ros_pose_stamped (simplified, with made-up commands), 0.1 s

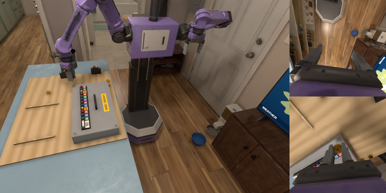R 213 -572 963, 0 0 -100, -92 39 0, 25. L 301 197 1135, 0 0 -100, 0 100 0, 94. Base. Camera 1115 -430 1562, -70 28 -66, 30 95 9
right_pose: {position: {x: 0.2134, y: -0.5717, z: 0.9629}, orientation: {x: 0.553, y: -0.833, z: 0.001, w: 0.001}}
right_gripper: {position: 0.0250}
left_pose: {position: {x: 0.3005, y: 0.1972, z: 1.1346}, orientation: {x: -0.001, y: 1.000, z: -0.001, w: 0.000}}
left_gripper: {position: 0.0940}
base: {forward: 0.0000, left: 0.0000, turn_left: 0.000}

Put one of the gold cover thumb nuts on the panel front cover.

right_pose: {position: {x: 0.2100, y: -0.5697, z: 0.9564}, orientation: {x: 0.605, y: -0.796, z: 0.001, w: 0.000}}
right_gripper: {position: 0.0005}
left_pose: {position: {x: 0.3006, y: 0.1969, z: 1.1345}, orientation: {x: -0.001, y: 1.000, z: -0.001, w: 0.000}}
